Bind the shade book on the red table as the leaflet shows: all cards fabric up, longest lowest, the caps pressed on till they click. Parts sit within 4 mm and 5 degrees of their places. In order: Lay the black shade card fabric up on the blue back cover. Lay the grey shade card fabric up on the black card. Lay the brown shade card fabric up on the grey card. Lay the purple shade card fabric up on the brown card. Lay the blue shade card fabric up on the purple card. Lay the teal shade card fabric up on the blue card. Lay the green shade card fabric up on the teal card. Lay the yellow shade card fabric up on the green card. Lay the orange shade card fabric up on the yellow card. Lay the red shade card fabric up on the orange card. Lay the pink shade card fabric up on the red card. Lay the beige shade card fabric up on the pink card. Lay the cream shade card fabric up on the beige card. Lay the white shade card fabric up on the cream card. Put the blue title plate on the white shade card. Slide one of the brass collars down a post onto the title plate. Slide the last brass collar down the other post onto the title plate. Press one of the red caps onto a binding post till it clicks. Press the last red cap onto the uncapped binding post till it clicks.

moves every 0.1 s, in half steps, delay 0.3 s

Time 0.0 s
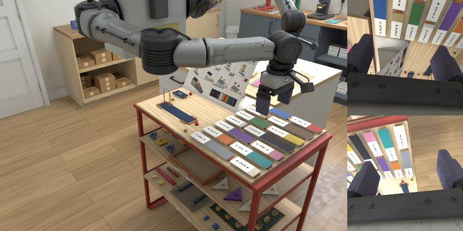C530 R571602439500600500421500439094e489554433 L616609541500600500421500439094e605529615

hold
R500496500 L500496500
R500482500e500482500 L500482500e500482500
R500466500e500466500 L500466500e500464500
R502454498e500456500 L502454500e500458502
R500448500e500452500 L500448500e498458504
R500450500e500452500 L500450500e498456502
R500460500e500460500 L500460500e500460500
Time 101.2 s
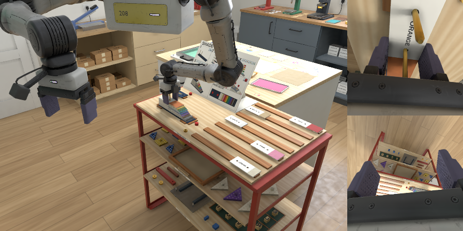C530 R438579394500600500406500535094e389532460 L492671585499600500579501561050e555611535

hold
L500498500
L502488498
L510476495
L533468486e533494480
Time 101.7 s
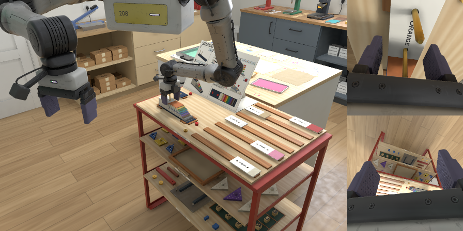C530 R438579394500600500406500535094e389532460 L492671585499600500579501561068e555611535

L561466473e556490465
L584480461
L596494456
L600500456
L600502456
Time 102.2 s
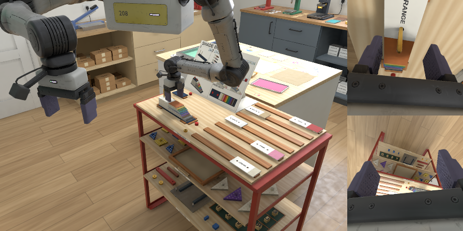C530 R438579395500600500406500535094e389532460 L499665582499600500579501561068e562609531

L600504456e573458440
L602504454500500498500e569454438
L600504456e565446444
L602502458e561442448
L602502460e557438451
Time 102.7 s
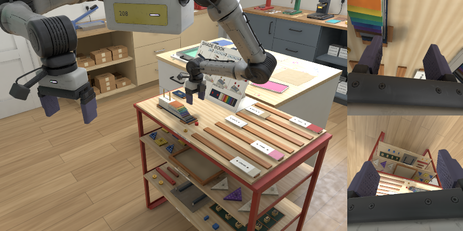C530 R438579395500600500406500535094e389532460 L529665568499600500579501561068e588597512

L602502462e552438455
L604502464
L604504464
L604504466
L604502468
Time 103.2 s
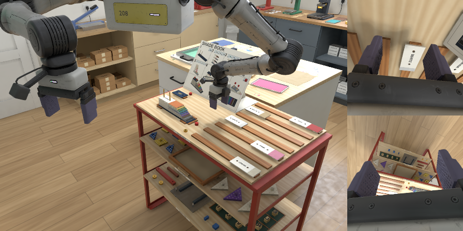C530 R438579394500600500406500535094e389532460 L557665557500600500579500561068e603580499

L604502470
L607502472
L607502474e515460481
L607502476
L605502476
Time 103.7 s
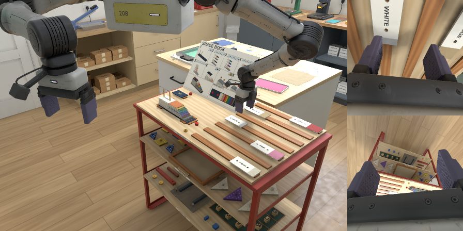C530 R438579394500600500406500535094e389532460 L586666548500600500579500561068e611564492

L607502480
L607502480
L607502480
L607502480
L607502480
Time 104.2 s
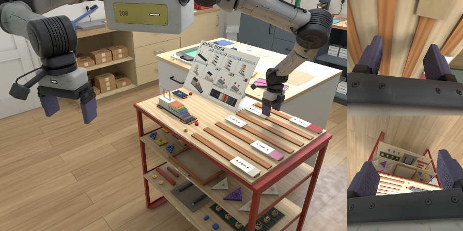C530 R438579394500600500406500535094e389532460 L616667542500600500579500561068e614557490

L599506480
L585512485e491532517
L558516491e489534515
L530518492
L512512495
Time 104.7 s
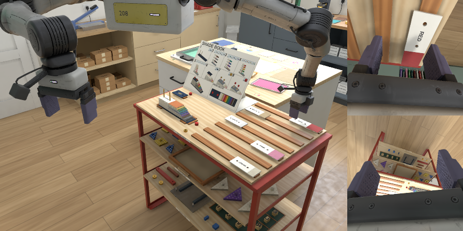C530 R438579394500600500406500535094e389532460 L642667536500600500580500561068e614558493

hold
hold
hold
L500510502
L502522502
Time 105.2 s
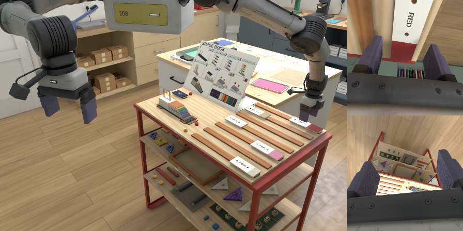C530 R438579394500600500406500535094e389532460 L650671535500600500579500561068e612564495

L500534502
L500542502
L500536502
L500524502
L502512500
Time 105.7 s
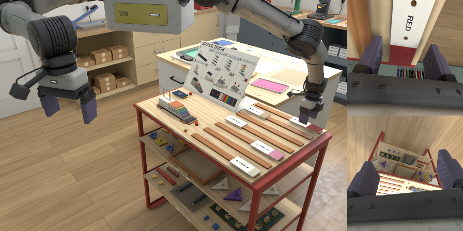C530 R438579394500600500406500535094e389532460 L651676535500600500579500561068e609571499

hold
hold
L500500500500498500460
L500500500500498500460
L498500500500500500460
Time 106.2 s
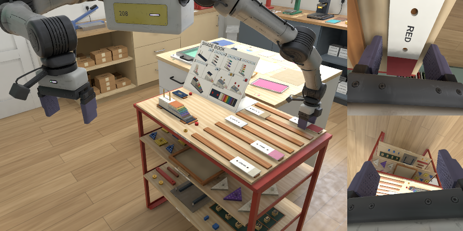C530 R438579394500600500406500535094e389532460 L651681535500600500579500561068e607574502

hold
L500500498500500500460
L502500498500500500460
L500498500500500500490
L498488502500500500490
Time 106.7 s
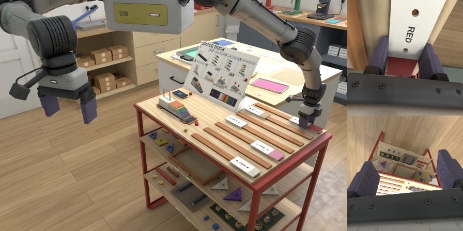C530 R438579394500600500406500535094e389532460 L651681535500600500579500561050e607574502

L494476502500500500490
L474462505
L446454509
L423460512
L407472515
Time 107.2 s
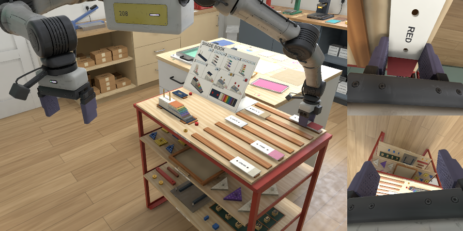C530 R438579394500600500406500535094e389532460 L649677535500600500579500561050e609571500

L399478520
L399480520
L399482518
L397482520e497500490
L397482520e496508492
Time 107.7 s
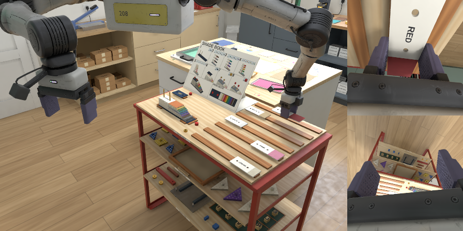C530 R438579394500600500406500535094e389532460 L624667540501600500579500561050e614556491

L399482520
L399482524
L399484524
L399486526
L399486526
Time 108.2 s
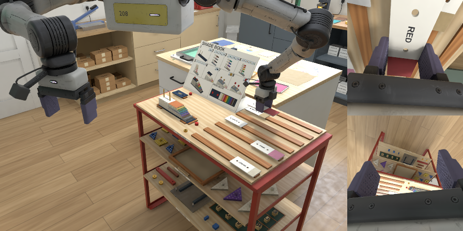C530 R438579394500600500406500535094e389532460 L596662546500600500579500561050e613559491

L399488528e479550519
L400488530e473558524
L400488532
L402490536
L402492536
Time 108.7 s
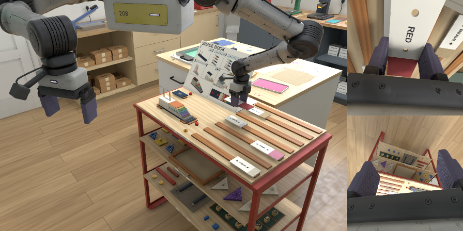C530 R438579394500600500406500535094e389532460 L570659553500600500579500561049e610568495

L402492536
L402492538e447564547
L404492540e439564550
L404494540
L404496542
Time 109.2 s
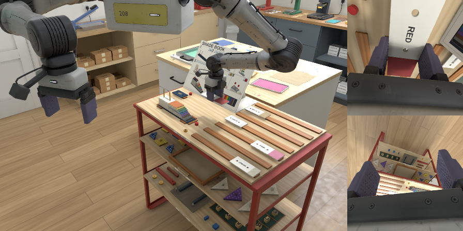C530 R438579394500600500406500535094e389532460 L540656564500600500579500561049e597588509

L404496544
L404496542
L406494541e421540555
L406496541
L414500537
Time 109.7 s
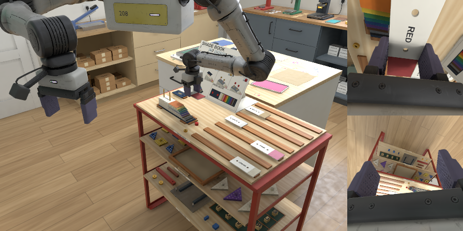C530 R438579394500600500406500535094e389532460 L514654575500600500579500561049e578602525

L428504532
L451512523
L475514511
L490510505
hold
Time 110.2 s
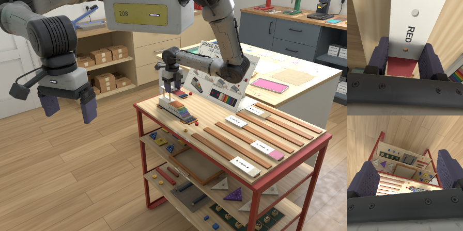C530 R438579395500600500406500535094e389532460 L493655585500600500579500561049e560608538

L500500500
hold
hold
L500502500
L500506500
L500510500
